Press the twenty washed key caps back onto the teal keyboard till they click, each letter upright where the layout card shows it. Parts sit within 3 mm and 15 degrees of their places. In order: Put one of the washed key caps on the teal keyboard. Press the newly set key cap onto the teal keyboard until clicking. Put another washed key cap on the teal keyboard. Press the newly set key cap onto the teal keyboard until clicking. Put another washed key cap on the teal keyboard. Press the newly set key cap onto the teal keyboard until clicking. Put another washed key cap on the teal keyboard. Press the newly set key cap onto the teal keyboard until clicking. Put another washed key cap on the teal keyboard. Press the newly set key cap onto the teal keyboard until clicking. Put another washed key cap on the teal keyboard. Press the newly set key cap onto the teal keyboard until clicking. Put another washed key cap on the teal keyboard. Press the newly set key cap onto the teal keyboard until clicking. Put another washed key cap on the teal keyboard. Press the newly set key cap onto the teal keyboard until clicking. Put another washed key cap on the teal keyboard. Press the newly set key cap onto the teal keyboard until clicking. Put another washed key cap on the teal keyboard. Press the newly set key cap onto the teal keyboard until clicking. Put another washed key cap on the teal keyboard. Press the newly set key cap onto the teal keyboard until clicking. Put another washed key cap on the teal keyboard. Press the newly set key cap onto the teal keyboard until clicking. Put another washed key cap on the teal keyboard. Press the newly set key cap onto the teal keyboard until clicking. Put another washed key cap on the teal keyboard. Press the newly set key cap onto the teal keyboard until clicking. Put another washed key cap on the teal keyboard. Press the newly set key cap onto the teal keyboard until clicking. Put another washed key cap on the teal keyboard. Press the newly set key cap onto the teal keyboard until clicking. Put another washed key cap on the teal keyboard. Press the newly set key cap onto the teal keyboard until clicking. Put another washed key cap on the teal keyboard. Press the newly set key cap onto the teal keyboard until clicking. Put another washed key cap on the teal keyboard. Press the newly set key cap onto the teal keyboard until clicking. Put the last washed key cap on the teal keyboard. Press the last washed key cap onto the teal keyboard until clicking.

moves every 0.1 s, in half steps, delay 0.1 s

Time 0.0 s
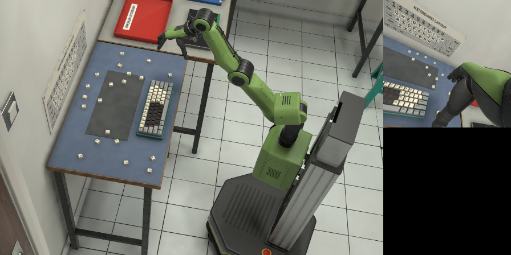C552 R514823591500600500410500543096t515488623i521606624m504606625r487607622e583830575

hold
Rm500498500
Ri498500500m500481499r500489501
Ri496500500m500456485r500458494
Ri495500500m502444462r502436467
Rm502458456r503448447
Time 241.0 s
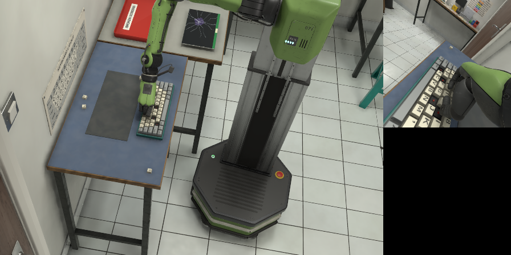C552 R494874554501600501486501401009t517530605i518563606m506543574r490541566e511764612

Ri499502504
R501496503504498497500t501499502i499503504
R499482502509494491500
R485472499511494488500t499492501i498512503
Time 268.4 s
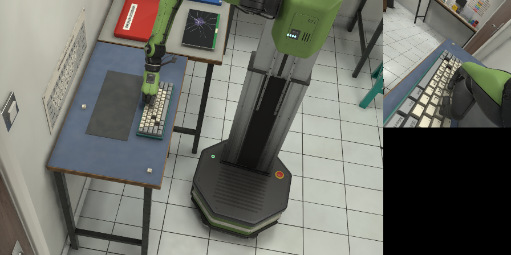C552 R497874568500600501485501401009t517530606i518563606m506543574r490540566e518762618

hold
hold
R500488500503496495500
R498474499507496488500t500493503i498508503
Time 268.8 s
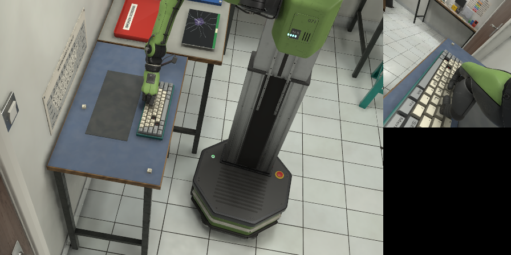C552 R497874568500600501485501401008t517530606i518563606m506543574r490540566e519762618

R489472494509502487500t499491502i498509501
R480478491508510490500t499493501i499506499
R479486493506512494500t500497499
R480494498505512498500
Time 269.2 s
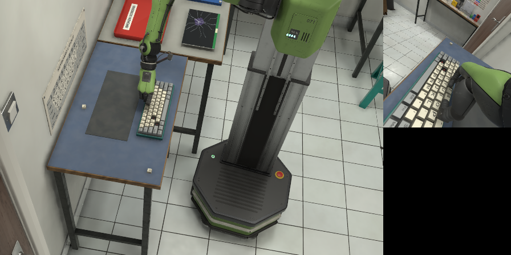C552 R494869567509599506481507402021t517522608i517572608m506543574r490540566e511754614

R488498500t500500499
hold
R500500500
hold
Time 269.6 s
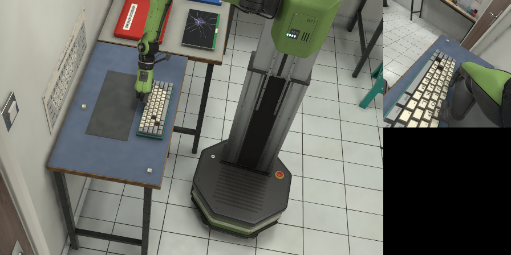C552 R492868567509599507478509403021t517522607i517572608m506543574r490540566e511754613

hold
hold
B501500504
B503500514
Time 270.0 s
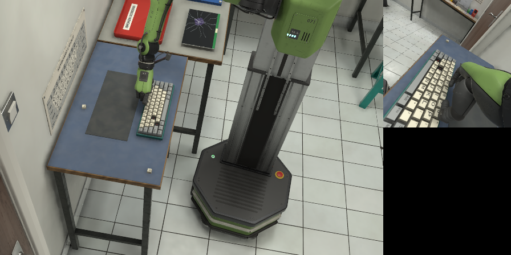C552 R492868567509599507479509403021t517522607i517572608m506543574r490540566e511754613

B506500530
R500500496 B509500546
B512501558
R501498494 B514501567
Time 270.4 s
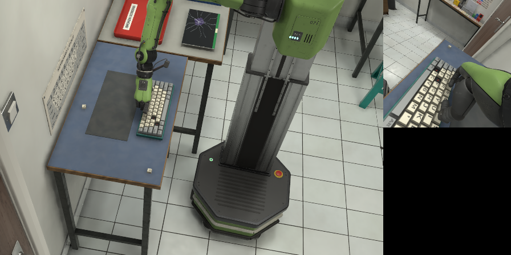C552 R492868552508599508488509401021t517522607i517572608m506543574r490540566e507754603

R502498496 B516501573
B516501574
B516501573
B514501568
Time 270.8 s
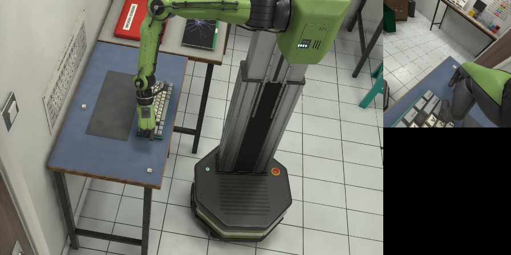C552 R498868519506599510509509401021t517522607i517572608m506543574r490540566e502754573

B512501559
B510501547
B507500531
R498500504 B504500515
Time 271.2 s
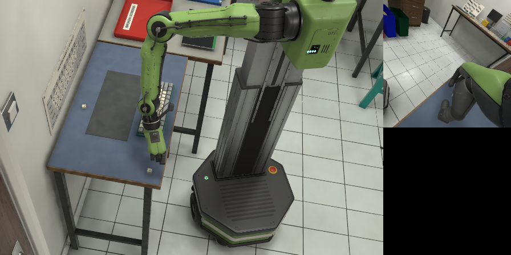C552 R507868495505599511525509404021t517522607i517572608m506543574r490540566e502754546

R497500505
hold
hold
hold
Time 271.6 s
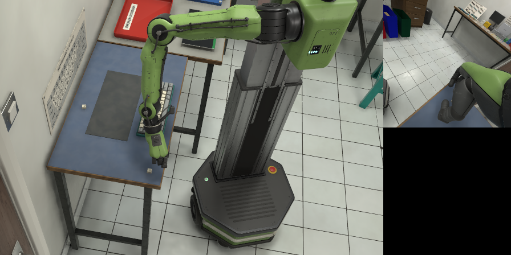C552 R507868493504599511526509404021t517522607i517572608m506543574r490540566e503754542

hold
R494504494499508502500
R484510491499516502500
R474516486496526503500
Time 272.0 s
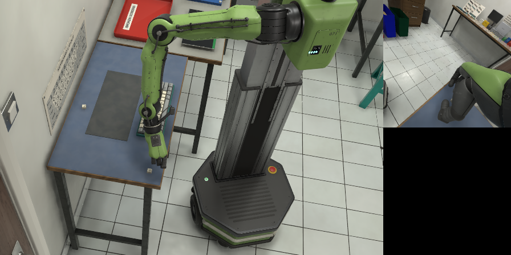C552 R506869492504599510521509403021t517522607i517572608m506543574r490540566e503755543

R469522478495534504500
R470528476494538506500
R470528479494536506500
R477524483495530504500
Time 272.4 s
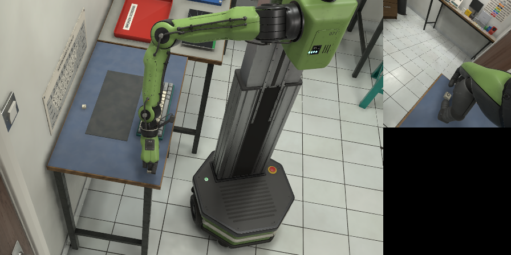C552 R500874488503600506498506400021t517522607i517572608m506543574r490540566e506761546

R484518487498522504500
hold
R499504497
R501502498500500500500
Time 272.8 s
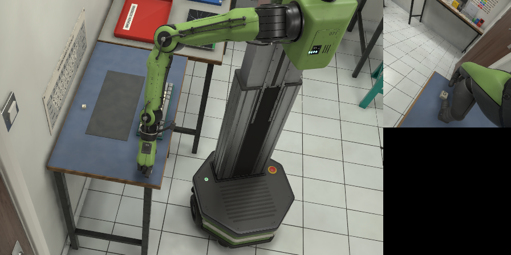C552 R497877486502600504485504401021t517522607i517572608m506543574r490540566e509767547

hold
R500502500500500500500t501504500i501496500
R500506500497500501500t501505500i501495500
R503510499i501495500
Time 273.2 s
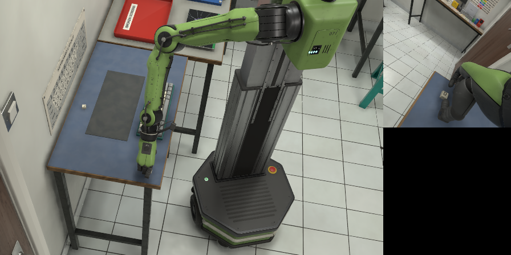C552 R497877486502600504485504401018t517523607i517570608m506543574r490540566e509767547

R503512499496500500500i500496500
R501514498496500500500i500498500
R500512500t500502500
R500508500497500501500t499499499i500498499
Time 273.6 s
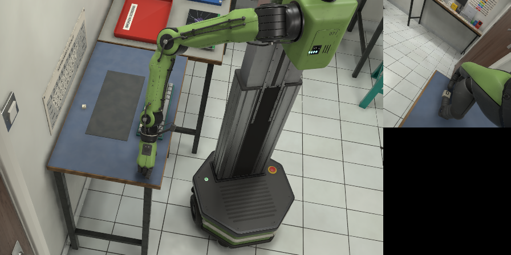C552 R497880486502600501485501401013t518527607i517566608m506543574r490540566e511771548

Rt500502498i501495498m500500497r500500498
Rt500501500i500499500m500500501r500500501
Ri500501501m500500501r500500501
Rt500504501i500496501
Ri500495500
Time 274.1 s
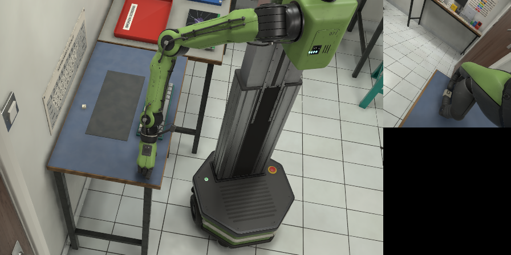C552 R497881486502600500485500401010t517529606i518565608m506543574r490540566e512773548

Rt500504500
Rt500503500i501495500
Rt500499500i500499500
Rt500501498i500497498m500500499r500500499
Rt501503497i501496497m500500497r500500497
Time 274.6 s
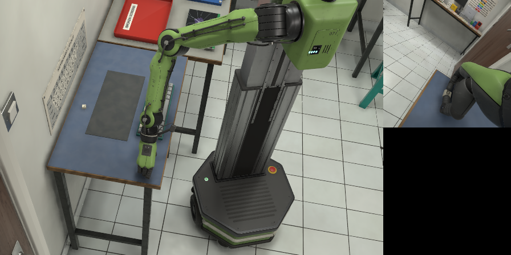C552 R497880486502600500485500401005t517532607i518559608m506543574r490540566e512772548

hold
Rt500504498i501495498m500500497r500500497
Ri501494498m500500497r500500497
Rm500500497
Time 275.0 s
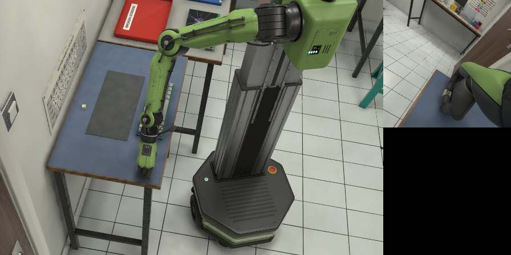C552 R497881486502600500485500401004t519532606i518560608m506543571r490541563e512773548

Rm500500497r500500497
hold
R500492500503500499500m500500497r500501497
R500476500504498497500
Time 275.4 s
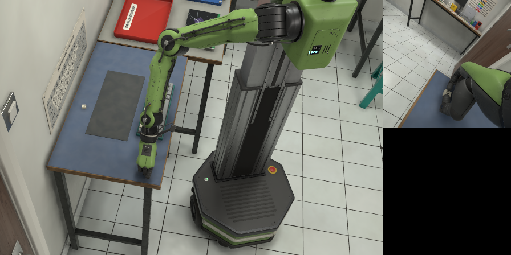C552 R497880486502600500485500401004t518532606i519560608m506543567r490541559e512772548

R501472498506504497500m500500497r500501498
R502480496508516498500
R505486496510526499500m500501498r500501498
R506488497507532499500
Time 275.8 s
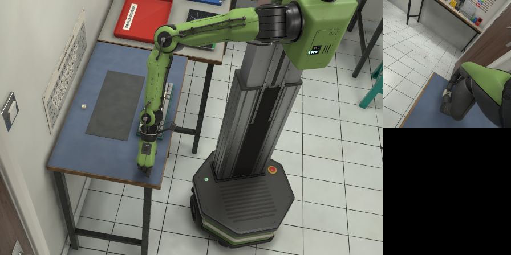C552 R497876485504600505478506403004t518532606i519560609m506543564r490542557e508766546

R510490499507536499500
R512490502506538501500
R513488505505538503500
R515488506504536502500
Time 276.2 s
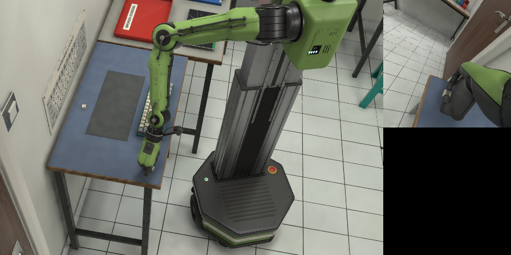C552 R499874485506599508456510411005t518532606i519560609m506544563r490543556e507764546

R516488509501536503500
R517486511501538503500
R518484512500538504500
R519482515500538504500
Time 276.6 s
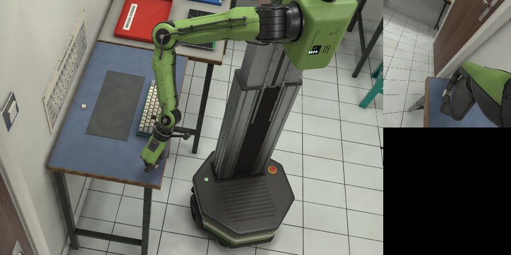C552 R502871487506599508434510426005t518532606i519560609m506544563r490543556e507763547

R520482518498536504500
R519482520497536505500
R519482520497536505500
R520480522496536507500
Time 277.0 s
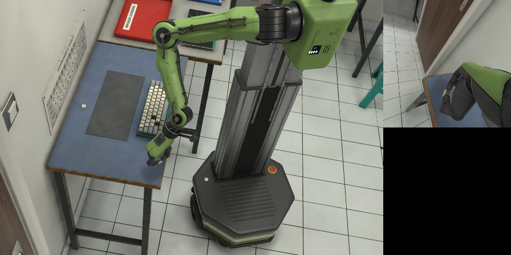C552 R507867491504600505414506449005t518532606i519560609m506544563r490543556e508764549

R520480522496536507500
R522482523494538506500
R519484520495532504500
R515488515497524505500
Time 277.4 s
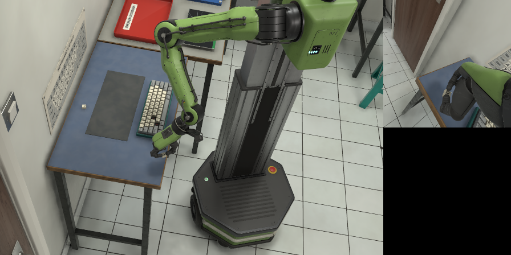C552 R510863494501600501404502471005t518532606i519560609m506544563r490543556e509765551

R509492509498514504500
R504496505499506502500
hold
hold
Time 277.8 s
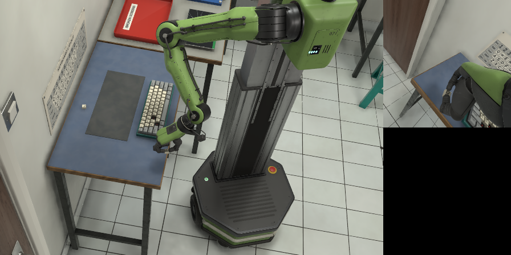C552 R512861497499600499401499483005t518532606i519560609m506544563r490543556e511767553

hold
R501500498500500500500
hold
R500500500 B497500491
B491500474
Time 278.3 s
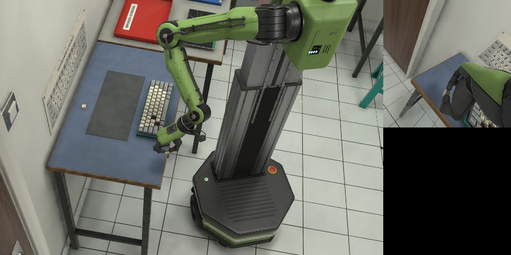C552 R512861496499600499401499483005t518532606i519560609m506544563r490543556e511767553

R500500504 B484501455
R498500508t500503499i501494496m500501499r500501500 B480501441
B478501435
B478501435
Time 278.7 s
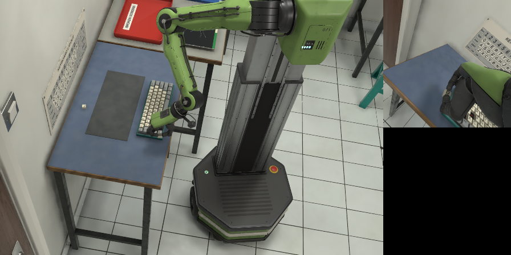C552 R504862519499600500400499497005t518532607i519559608m506545563r490543556e510768571

R501498498 B480501442
B484501455
B490500472
R500500496
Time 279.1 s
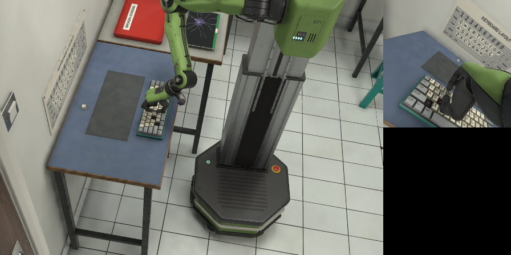C552 R498861547499600499401499513005t518532607i519559607m506545562r490543556e514767600

hold
hold
R502500496
hold
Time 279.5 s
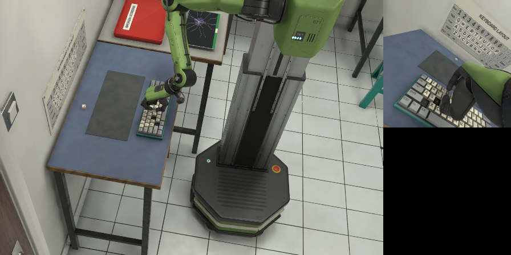C552 R498862546499600500401499513005t518532607i519559607m506545562r490543556e514767600

hold
Rt499504497i500495498
hold
R500500500
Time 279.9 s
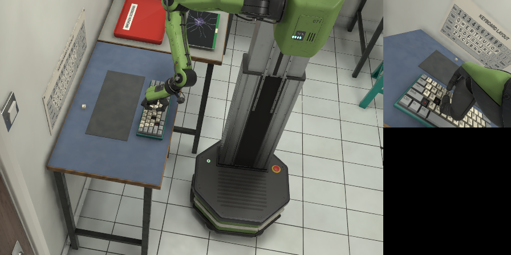C552 R499861546499600500401499513005t518532607i518559608m506545562r490543556e514768600

hold
hold
R500508500e500508500
R501522498e500524500
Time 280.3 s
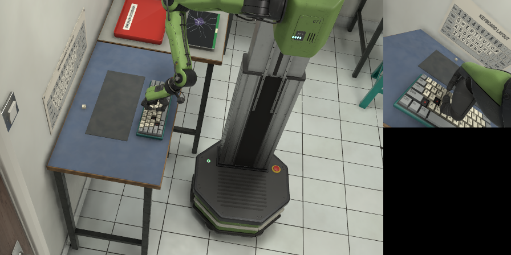C552 R498862546499600500401499513005t518532607i518559608m506545562r490543556e514768600

R501538498e500538500
R502542501e500542500
R502536501e500536500
R502520501e500520500
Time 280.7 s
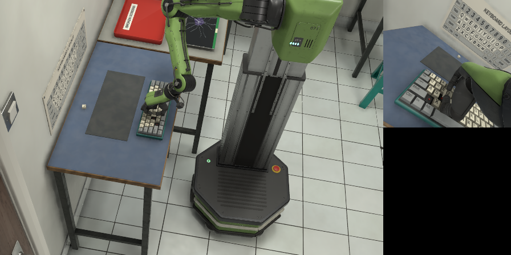C552 R499869546499600500401499513005t518532607i518559608m506545562r490543556e514774600

hold
hold
R498502499
R498506499498502499500
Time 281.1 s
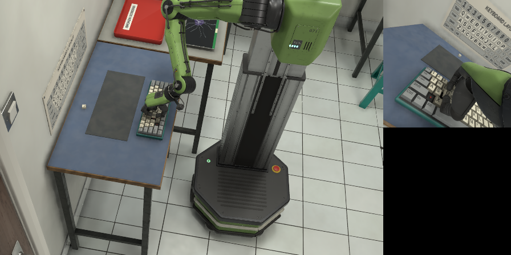C552 R499871546499600500401499513005t518532607i518559608m506545562r490543556e514777600

R498508499498504499500
R499508502
R500506500500502500500
R500504500
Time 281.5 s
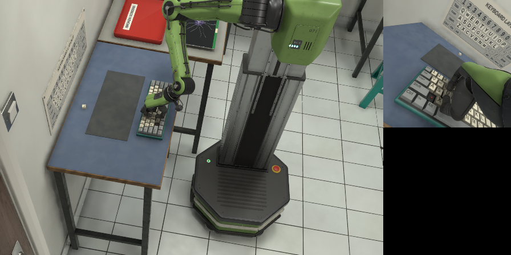C552 R498873546499600499401500515005t518532607i518559608m506545562r490543556e515779600

hold
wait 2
Rt500502499i501497499
Rt501500500i500499500
Rt500498500i500502500
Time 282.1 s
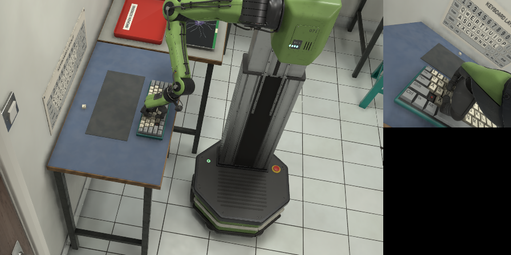C552 R498873546499600499401500515005t518532607i518559608m506545562r490543556e515779600

Rt500497500i500503500
Rt499496500i499504500
Rt499499500i499504500m500499505r500498504
Rm500499506r500499505
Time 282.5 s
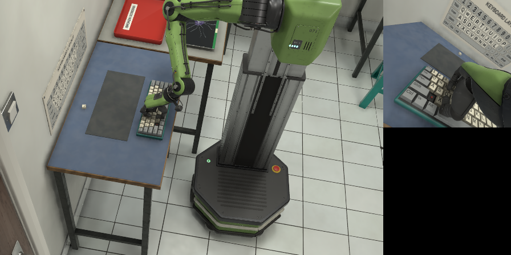C552 R498873546499600499401500515010t518529607i518563608m506545562r490543556e515779600

Rm500500506r500499505
R501498498m500500506r500499505
R501494498m500500505r500499505
R512494500m500499505r500499504
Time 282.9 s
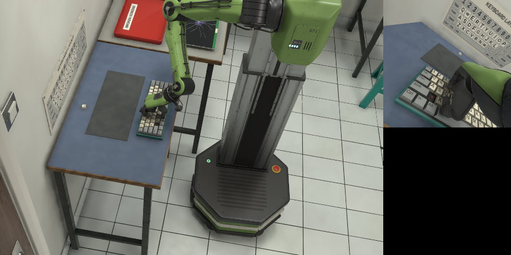C552 R498873546499600499401500515010t517529607i517565608m506544569r490542562e515779600

R529496502502502496500m500500502
R533500502503502495500m500500502r500499501
R521506500504502497500
R505508498
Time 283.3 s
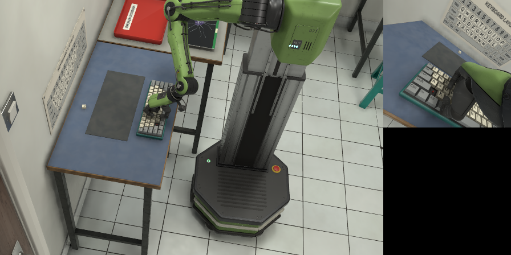C552 R503872546501600500401501516010t517529607i517565608m506544574r490541566e517780601

R500510500
R500510500501500498500
R500512500
R500512500
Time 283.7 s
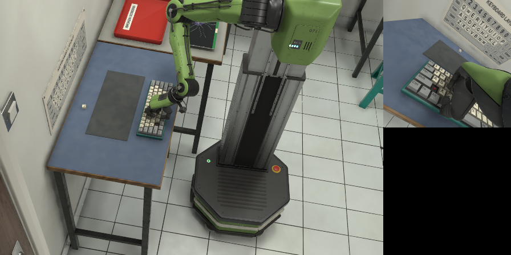C552 R503873546502600501401501516010t517529607i518565607m506544574r490540566e519782601

Rt501500500
hold
Ri500499502
Ri500499502
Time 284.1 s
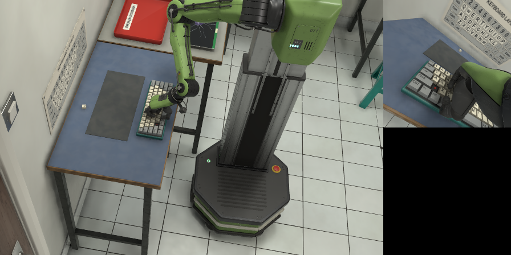C552 R503874546502600502401501517010t517529606i518565606m506544574r490540566e519783601

R500498500500500500500
R503480499499500502500
R494470499500492504500t499493500i499507501
R477472496503482504500i499507500
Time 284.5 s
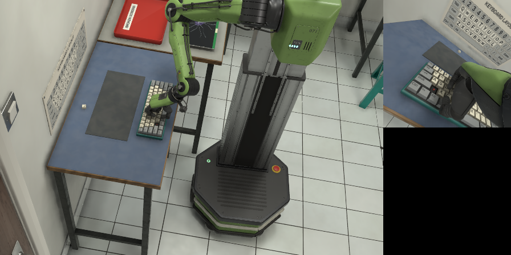C552 R503870546500600501401500515012t518528607i517566609m506544575r490540566e516779601

R457482495504472505500i499506499
R440490492507466504500
R432496490510464503500
R426500489510464503500
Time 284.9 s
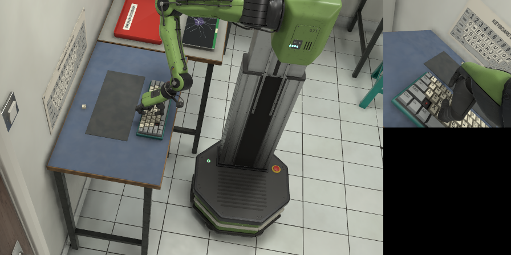C552 R491868544496600506400497491020t517523606i517572608m506544575r490540566e506768595

R424500488511462501500
R424502488512462500500
R424504488512464500500
R424506488512464500500
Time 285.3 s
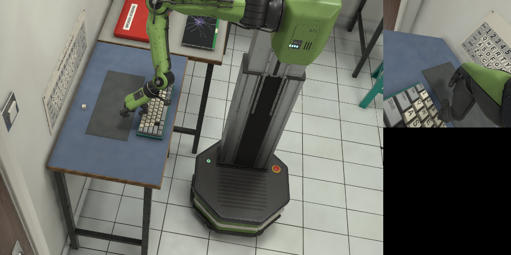C552 R477868543494599511405498468020t517523606i517572608m506544575r490540566e500760587

R425506491510464499500
R426504494510464499500
R426502498508462498500
R427500501508462498500
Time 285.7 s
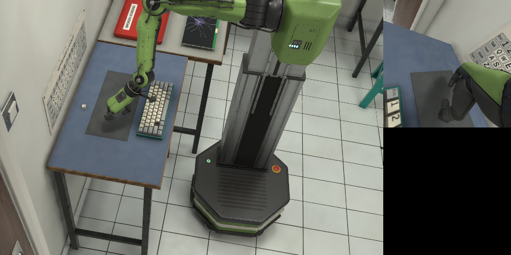C552 R461869542492598517417503444020t517523606i517572608m506544575r490540566e497757582

R431498505505462498500
R436496508504462500500
R439492515504462502500
R443488517501462503500
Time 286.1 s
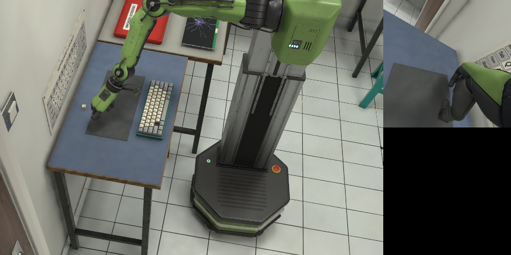C552 R447868543487597519436507423020t517523606i517572608m506544575r490540566e497759582

R447482521500462504500
R453478524500462504500
R456472526499462506500
R462466527496462507500
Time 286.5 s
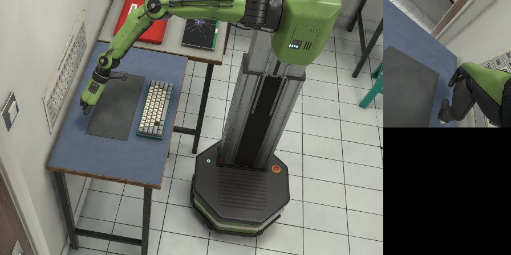C552 R436864548480597515460505408020t517523606i517572608m506544575r490540566e499762582

R466462529496462507500
R473458533497462510500
R477454533497462510500
R483452534496464511500
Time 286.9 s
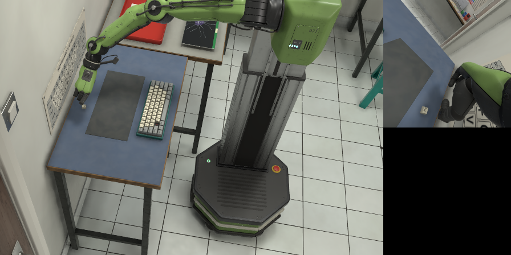C552 R428856554471596505487502401020t517523606i517572608m506544575r490540566e499765581

R488456530496468511500
R495464522498476508500
R498476512498486504500
R499490506499494502500
